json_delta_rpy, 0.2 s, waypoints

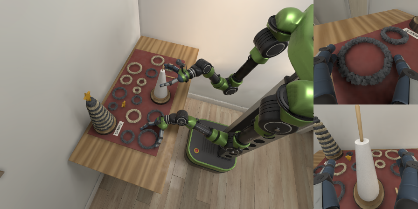R 580 -4 1057, 96 9 -25, 10 -100 1, 126, tips 0 -79 143, 12 78 145, -12 77 145. L 569 323 849, 45 78 -44, 85 -53 -7, 126, tips 0 75 145, 12 -73 146, -12 -73 146. Base. Camera 461 610 1771, 12 -49 -86, -96 -29 3

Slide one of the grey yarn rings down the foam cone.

{"right": {"position": {"x": 32.6, "y": -11.0, "z": 71.2}, "rotation": {"roll": -0.9, "pitch": 4.8, "yaw": -0.5}, "thumb": {"thumb_x": 0.0, "thumb_y": -0.9, "thumb_z": -0.4}, "index": {"index_x": 0.0, "index_y": 1.0, "index_z": -0.4}, "middle": {"middle_x": 0.0, "middle_y": 1.0, "middle_z": -0.4}}, "left": {"position": {"x": -0.3, "y": 0.8, "z": -2.5}, "grip": 0.93, "thumb": {"thumb_x": 0.0, "thumb_y": -5.2, "thumb_z": 0.8}, "index": {"index_x": 0.0, "index_y": 8.2, "index_z": 0.8}, "middle": {"middle_x": 0.0, "middle_y": 5.5, "middle_z": 0.7}}, "base": {"forward": 0.0, "left": -0.2, "turn_left": 0.0}}
